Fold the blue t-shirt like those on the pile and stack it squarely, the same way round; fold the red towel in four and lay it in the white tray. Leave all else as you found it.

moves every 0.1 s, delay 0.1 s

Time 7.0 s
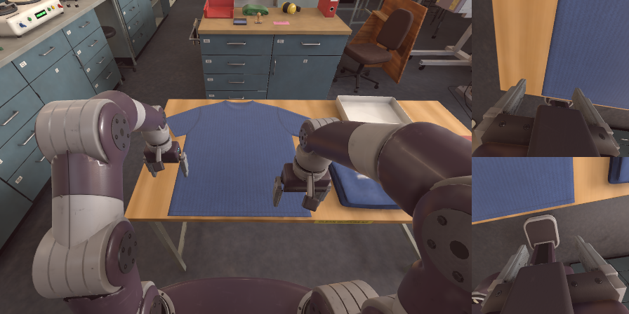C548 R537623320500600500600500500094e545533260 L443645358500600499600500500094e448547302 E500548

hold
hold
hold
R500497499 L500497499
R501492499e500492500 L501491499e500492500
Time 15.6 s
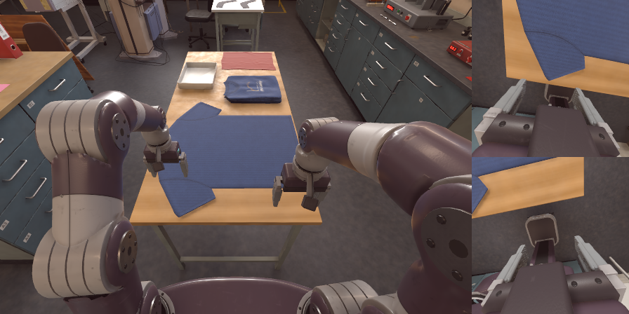C548 R537623320500600500600500500094e545533260 L443645358500600499600500500094e447547302 E500548

R502503502500497500460 L500501499500503500460
R504505505500496500460 L500503498500505500460
R505506507500494500483 L501504498500506500477
R506509510500492500500e499498516 L501505497500508500500
R508512512501490500500 L501507497500510500500
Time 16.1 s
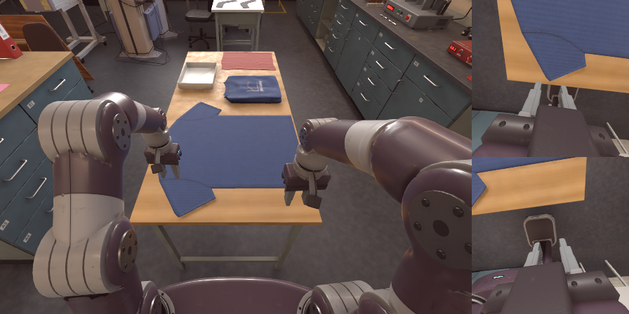C548 R539626323500600500600500508037e544533263 L443647358500600499600500493036e447548303 E500548

R509514515501488500500 L500508497500512500500
R510516517501487500500 L500510496500513500500
R512518519501485500500 L501510497501515500500
R514521521500483500500 L501512496501517500500
R514521523501482499500 L501513496500518500500
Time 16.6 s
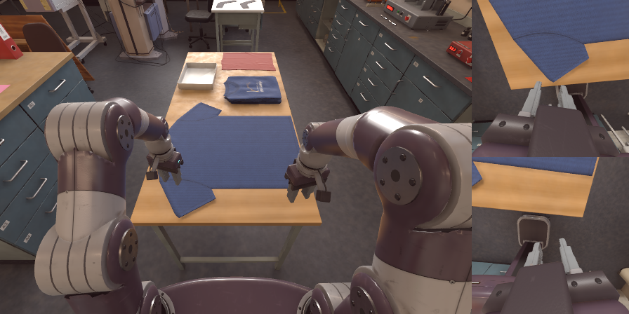C548 R545637334500600499594501535037e545537279 L444654356500600499594499465036e447550305 E500548

R514522523501482499500 L501513496500518500500
R514522522501482500500 L501513496500518500500
R514522523501482500500 L501513495500518500500
R514522523501482500500 L501513495501518501500
R514522524501482500500 L500513496501518500500
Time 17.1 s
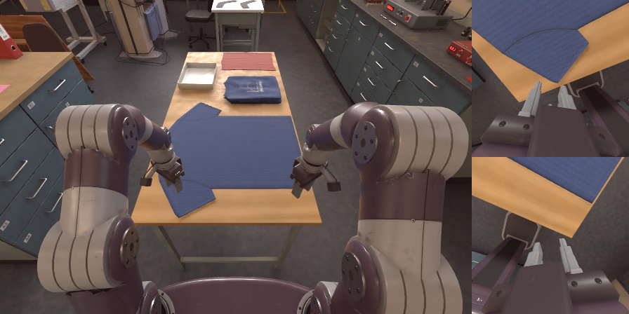C548 R552649346500600499577501563037e548545295 L444661354500600499577500436036e447553307 E500548

R514522524501482499500 L500513496500518500500
R514522524501481499500 L500513496500518500500
R514522523501481500500 L501513496500518500500
R514521523502482500500 L501513496500518500500
R514521524502482500500 L501513496501518500500
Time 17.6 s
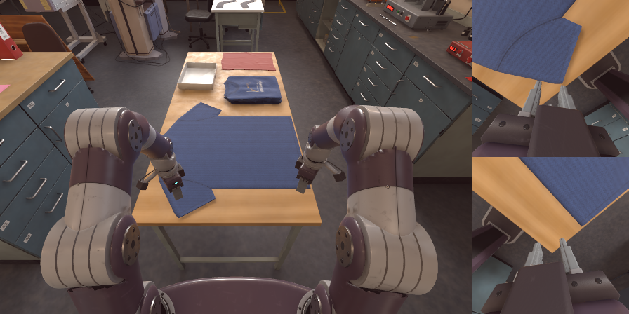C548 R559661359500600499552501585037e553556309 L444669353500600499552499414036e447557310 E500548

R514521524501482500500 L501513495501518500500
R514522523501482499500 L500513495500518500500
R513521523501482499500 L500512496500518500500
R512519521501484500500 L500511496500516500500
R511517519501486500500 L501510497501514500500
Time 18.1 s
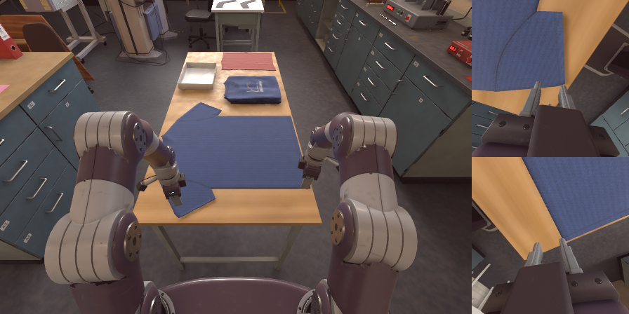C548 R566672370500600499525501597037e556567318 L444675351500600499524499403036e447559312 E500548

R510515516501487500500 L501509497501512500500
R508512514501489500500 L500507497500511500500
R507510512501491500500 L500506497500509501500
R505508509501493499500 L500505498500507500500
R504505506501495499500 L500503498500505500500
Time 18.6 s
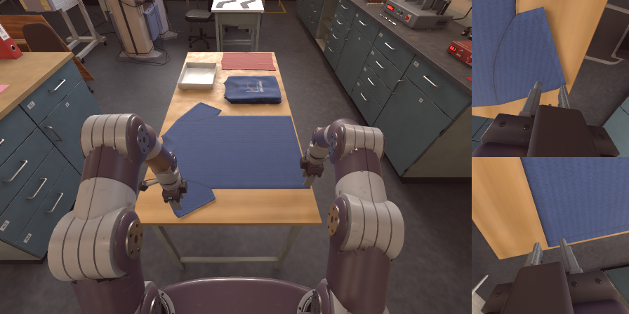C548 R571680378500600499504501600037e560579325 L445680350500600500503500400036e447563314 E500548

R502503504501497500500 L500501498500503500500
R501501502501498500500 L500500498
L500500499
hold
hold
hold
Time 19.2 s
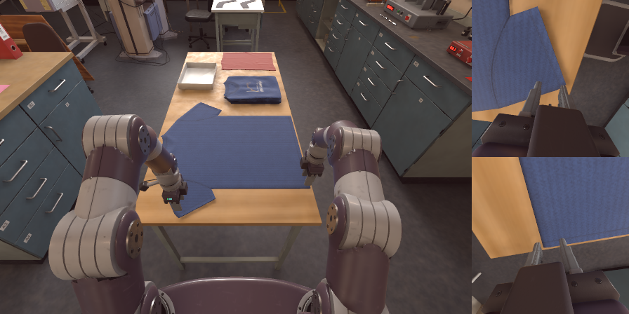C548 R571681380500600500500500600037e560580326 L445681350500600500500500400036e447563314 E500548

hold
R500498498
L499498498
hold
hold
hold
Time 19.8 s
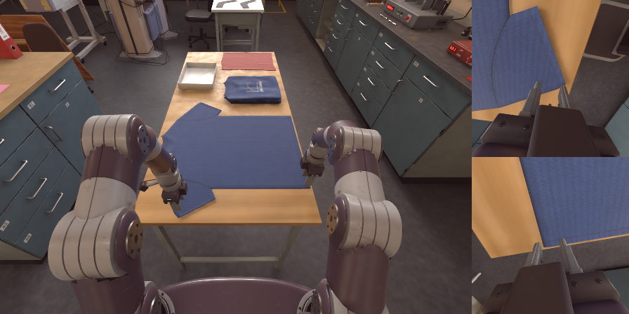C548 R571680379500600500500500600037e560580326 L444680349500600500500500400036e447563314 E500548

R500500499 L500501500
R500502499 L500503500
R499505500 L500505499
R499508501 L500508499501501500500
R500509502 L500509500
R500510501 L500510500
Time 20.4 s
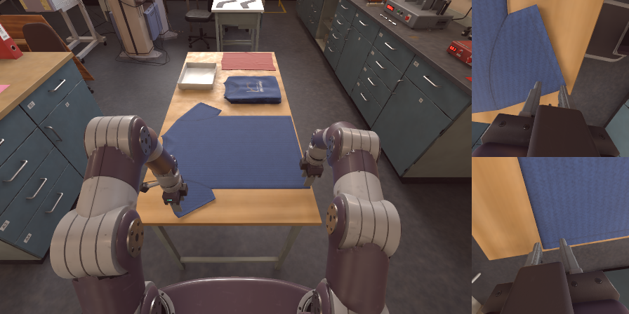C548 R571683380500600500500500600037e560583327 L445684349500600500499500400036e447565316 E500548

R500510501 L500510499
R500510501 L500510499
R500509502 L500510500
R500508501 L501509500
R499506501 L500506500
